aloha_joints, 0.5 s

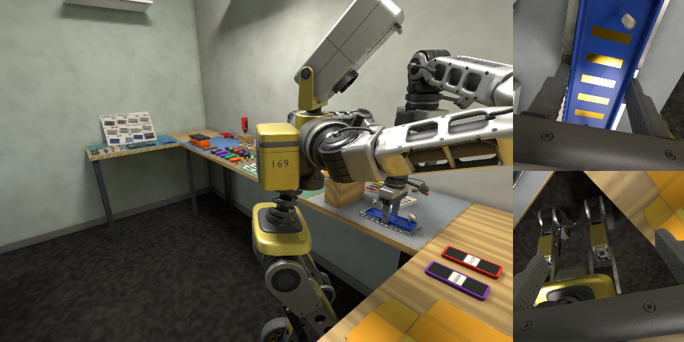R joints 115 50 -72 134 -51 103 -88, 240 -160 310, 0 0 -100, 0 -100 0, 110. L joints 89 24 -112 112 -99 70 32, 350 58 23, 0 0 -100, -84 -54 0, 56. Torso joints 394. Base. Camera -161 -718 498, 4 94 -33, 100 -6 -4
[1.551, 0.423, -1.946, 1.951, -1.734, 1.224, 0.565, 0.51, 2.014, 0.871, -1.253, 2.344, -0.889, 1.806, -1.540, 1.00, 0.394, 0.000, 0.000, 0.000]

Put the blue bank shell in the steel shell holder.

[1.547, 0.430, -1.949, 1.953, -1.744, 1.217, 0.565, 0.46, 2.014, 0.870, -1.253, 2.343, -0.890, 1.806, -1.540, 1.00, 0.394, 0.000, 0.000, -0.001]
